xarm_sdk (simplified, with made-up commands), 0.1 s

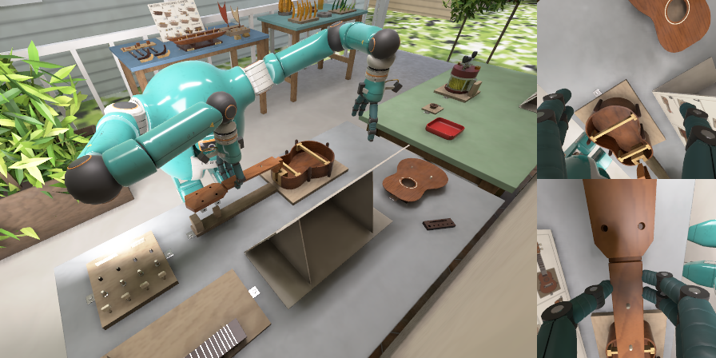R 360 -55 123, -1 0 -100, -100 -1 1, 31, tips 0 -24 145, 12 24 147, -12 24 146. L 470 380 198, 0 0 -100, 82 -58 0, 126, tips 0 75 145, 12 -74 147, -12 -74 147. Base. Camera 882 -293 646, -60 42 -68, 60 80 -3
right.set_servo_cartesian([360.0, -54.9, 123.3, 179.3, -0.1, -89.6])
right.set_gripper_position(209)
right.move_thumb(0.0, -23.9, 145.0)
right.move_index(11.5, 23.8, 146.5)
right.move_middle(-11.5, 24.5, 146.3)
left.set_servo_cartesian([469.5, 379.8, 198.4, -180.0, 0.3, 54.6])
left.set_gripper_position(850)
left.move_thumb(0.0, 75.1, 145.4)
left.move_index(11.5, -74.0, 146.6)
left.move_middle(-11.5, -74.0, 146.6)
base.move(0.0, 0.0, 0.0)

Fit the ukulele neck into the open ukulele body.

right.set_servo_cartesian([360.0, -54.8, 115.5, 179.0, 0.5, -89.6])
right.set_gripper_position(108)
right.move_thumb(0.0, 2.2, 133.3)
right.move_index(11.5, 2.4, 138.6)
right.move_middle(-11.5, 3.5, 139.3)
left.set_servo_cartesian([469.5, 379.9, 198.4, -179.9, 0.3, 54.6])
base.move(0.2, -0.1, 0.0)
